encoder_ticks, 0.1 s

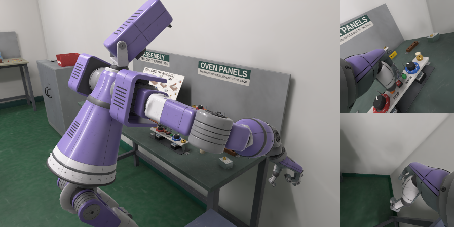R joints 97 98 -95 101 55 -44 57, 406 -563 908, -3 -1 -100, 83 -56 -2, 41, tips 15 9 116, 15 85 117, 6 44 74, -10 40 66. L joints 84 62 -98 135 2 -46 78, 408 87 887, 21 -22 -95, -84 46 -29, 0, tips 21 -44 80, 17 -47 124, 6 -44 74, -10 -40 66. Torso joints 447. Base. Camera -398 -888 1493, 59 72 -37, 77 -64 0
3155,3158,967,3202,2673,1545,2697,41,15,9,116,15,85,117,6,44,74,-10,40,66,3001,2757,937,3586,2074,1526,2937,0,21,-44,80,17,-47,124,6,-44,74,-10,-40,66,447,0,0,2048

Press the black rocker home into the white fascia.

3155,3157,967,3201,2674,1545,2697,41,15,9,116,15,85,117,6,44,74,-10,40,65,3020,2793,913,3582,2066,1567,2943,0,21,-45,80,17,-49,125,6,-44,74,-10,-40,67,447,0,0,2048
